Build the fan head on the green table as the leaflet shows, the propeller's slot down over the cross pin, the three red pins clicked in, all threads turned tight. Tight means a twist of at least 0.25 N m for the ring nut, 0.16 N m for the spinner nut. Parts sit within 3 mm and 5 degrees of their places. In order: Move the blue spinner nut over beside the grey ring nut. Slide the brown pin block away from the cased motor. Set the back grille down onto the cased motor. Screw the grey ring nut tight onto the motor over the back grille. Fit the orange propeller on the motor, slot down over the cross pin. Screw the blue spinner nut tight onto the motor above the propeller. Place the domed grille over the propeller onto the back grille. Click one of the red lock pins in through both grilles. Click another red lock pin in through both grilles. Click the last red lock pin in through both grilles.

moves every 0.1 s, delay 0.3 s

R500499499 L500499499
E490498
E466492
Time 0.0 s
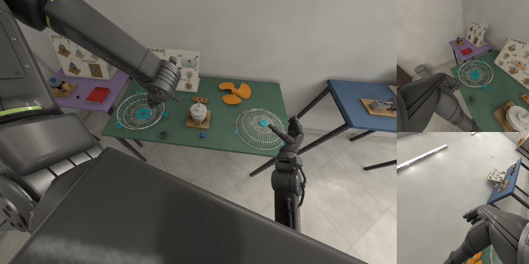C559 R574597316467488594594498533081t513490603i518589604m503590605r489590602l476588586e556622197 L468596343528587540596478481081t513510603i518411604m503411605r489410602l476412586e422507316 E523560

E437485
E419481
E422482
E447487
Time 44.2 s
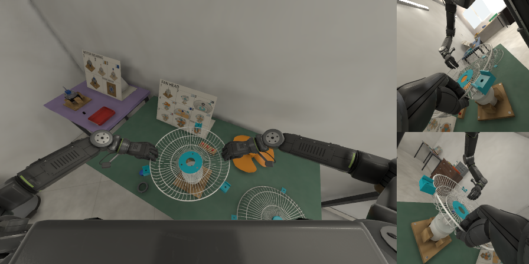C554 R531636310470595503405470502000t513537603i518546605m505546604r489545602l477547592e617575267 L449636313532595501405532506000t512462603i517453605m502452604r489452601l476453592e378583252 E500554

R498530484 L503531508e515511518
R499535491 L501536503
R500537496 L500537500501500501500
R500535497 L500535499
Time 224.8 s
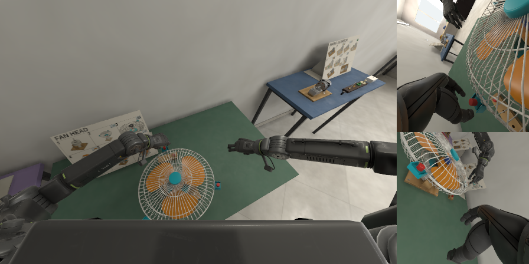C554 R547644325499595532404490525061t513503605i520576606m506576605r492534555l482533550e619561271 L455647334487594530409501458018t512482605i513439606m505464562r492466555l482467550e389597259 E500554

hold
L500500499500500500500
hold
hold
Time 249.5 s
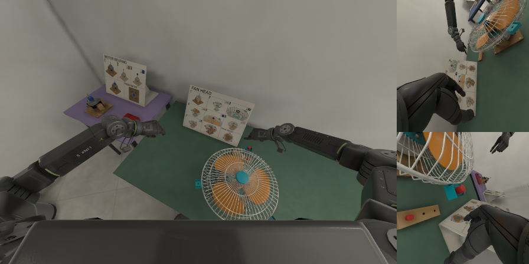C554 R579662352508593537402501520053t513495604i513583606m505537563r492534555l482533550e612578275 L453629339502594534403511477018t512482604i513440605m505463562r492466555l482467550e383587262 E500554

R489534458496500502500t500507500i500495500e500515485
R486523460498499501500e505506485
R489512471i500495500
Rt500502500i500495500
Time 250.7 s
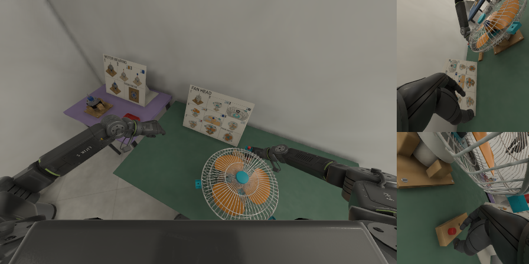C554 R577684336506595532402500520014t513521603i513558604m506537562r492533555l482533549e609590269 L453629339502594534403511477018t512482604i513440605m505463562r492466555l482467550e383587262 E500554

hold
hold
R499499500
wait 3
R497507496t500503500i500498500
R495513494501500500500t500505500i500496500
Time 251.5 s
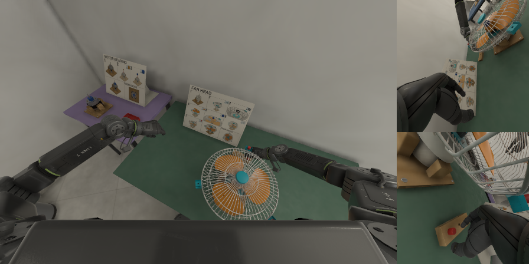C554 R577684336506595532402500520022t513516604i513563605m505537562r492534556l482533550e608590269 L452629339502594534403511477018t512482604i513440605m505463562r492466555l482467550e383587262 E500554

R495513494
Rt500504500i500496500
Rt500503500i500496500
Rt500503500i500496500
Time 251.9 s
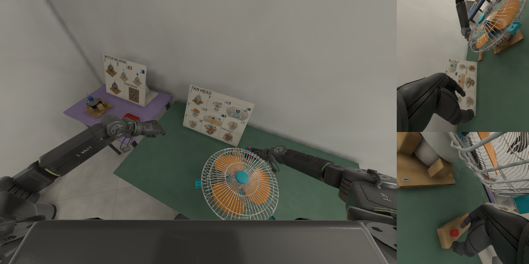C554 R576687335506595532402500520018t513519604i513561605m505537562r492534556l482533550e608591268 L452629339502594534403511477018t512482604i513440605m505463562r492466555l482467550e383587262 E500554

Rt500503500i500496500
Rt500503500i500496500
Rt500503500i500496500
Rt500503500i500496500
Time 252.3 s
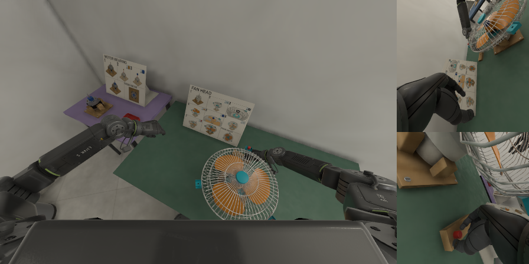C554 R576688335506594532402500520012t513522604i513557605m505537562r492534556l482533550e607593268 L452629339502594534403511477018t512482604i513440605m505463562r492466555l482467550e383587262 E500554

Rt500503500i500496500
Rt500503500i500495500
Rt499504500i500495500
Rt500502499i500497499
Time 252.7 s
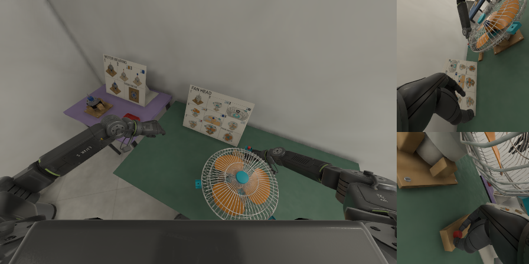C554 R576688335506594532402500520006t513525604i513552605m505537562r492534556l482533550e607593268 L452629339502594534403511477018t512482604i513440605m505463562r492466555l482467550e383587262 E500554

Rt500507498i501493497m500500498r500500498l500500499
R500499499t501511496i502489495m500500497l500500498
R500495499t502512496i502490496r500500497l501500498
R500491499m500500497l501500498
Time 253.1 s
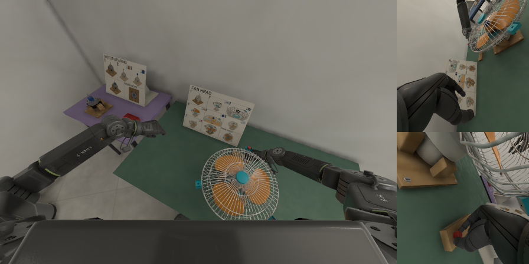C554 R576688335506594532402500520005t513526605i513550606m505537562r492534555l482533550e607593268 L452629339502594534403511477018t512482604i513440605m505463562r492466555l482467550e383587262 E500554

R500488499m500500497r500500498l501500498
R499487499t501511497i502489497r500500498l500500498
R500490499m500500497r500500498l500500498
hold
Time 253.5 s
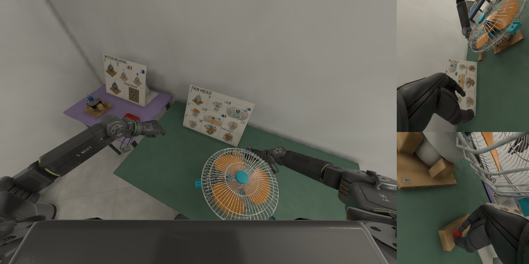C554 R576687334506594532402500520003t513527604i514549605m505537559r492534553l483533548e607592268 L453629339502594534403511477018t512482604i513440605m505463562r492466555l482467550e383587262 E500554

Ri501489496m500500498r500500498l500500498
Rm500500498r500500498
hold
hold
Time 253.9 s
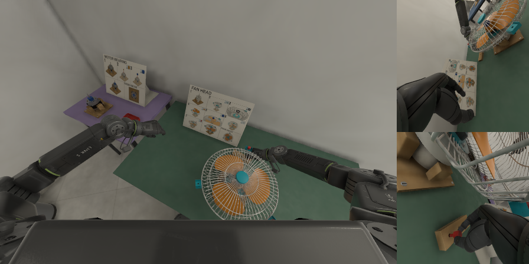C554 R576684334506594532402500520003t513527604i515549606m505537556r492534551l482533546e609590268 L452629339502594534403511477018t512482604i513440605m505463562r492466555l482467550e383587262 E500554

R512488508499493501500m500501498r499501499l500501499
R523476516499486503500
R530460524499479504500
R527449526499474504500e495482526
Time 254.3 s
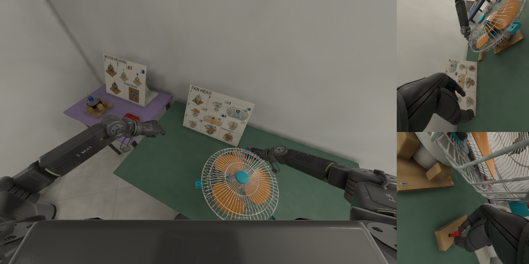C554 R576684334506594532402499520003t513527604i514549605m505537554r492534549l482533544e609590268 L452629339502594534403511477018t512482604i513440605m505463562r492466555l482467550e383587262 E500554

R514440524499470504500r500501499l500501499
R498435519499467502500
R481435510499468501500
R467438502500469500500
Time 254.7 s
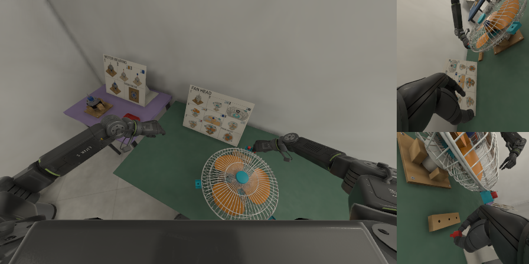C554 R584672342495595531400496497004t513527604i514549605m505538552r491535548l482534543e609587272 L452629339502594534403511477018t512482604i513440605m505463562r492466555l482467550e383587262 E500554

R456445493500471500500
R449451487500472499500e500479513
R444458482499474499500e498482512
R440464478499476499500e496485512
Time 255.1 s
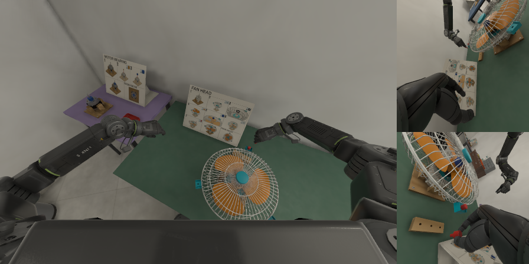C554 R578652345483595528407494463004t513527604i514549605m505538552r491535547l482535543e609578278 L452629339502594534403511477018t512482604i513440605m505463562r492466555l482467550e383587262 E500554

R438470473499477500500e494489512
R437474470500477501500
R437478467500478501500
R437482464500478501500t502511497r500501500
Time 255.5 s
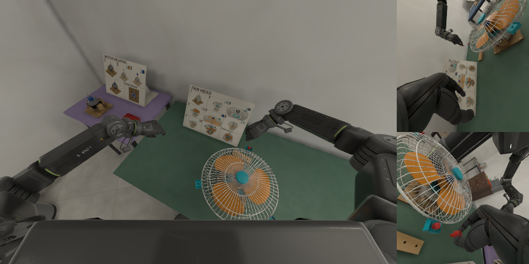C554 R560639340478595522421496439004t513527604i514549605m505538552r491535547l482535543e609572281 L452629339502594534403511477018t512482604i513440605m505463562r492466555l482467550e383587262 E500554

R437486461499478501500
R438490459499478501500e478503521
R439493458499478501500
R441497456500478501500e471501525
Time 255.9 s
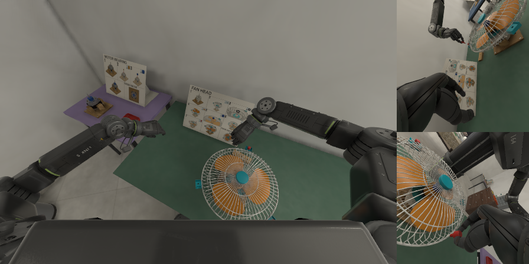C554 R540632330473595516438496421004t513527604i514549605m505538552r491536547l482535543e607571286 L453629339502594534403511477018t512482604i513440605m505463562r492466555l482467550e383587262 E500554

R444501453500478501500e467500526
R446505451500477501500e464503525
R450511449500475501500e460509523
R455516447500474501500e457514520
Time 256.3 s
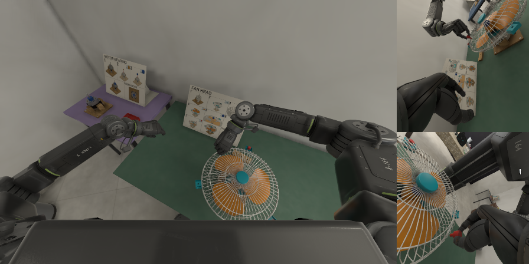C554 R520631317469595509459495409004t514527604i514549605m505538552r492536547l482535543e599572292 L453629339502594534403511477018t512482604i513440605m505463562r492466555l482467550e383587262 E500554

R464523448500473500500e457512518
R474529453500474500500e459508516
R485532466500481500500
R494530480
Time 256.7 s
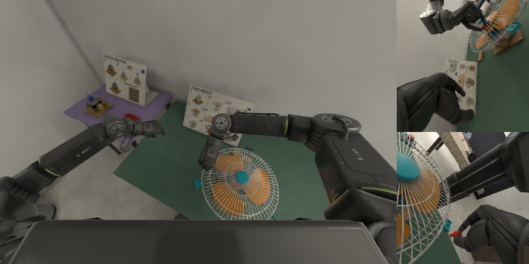C554 R504634301468595500485495401004t514527604i514549605m505538552r492536547l482535543e587574300 L453629339502594534403511477018t512482604i513440605m505463562r492466555l482467550e383587262 E500554

R499521491
R501512496
hold
hold
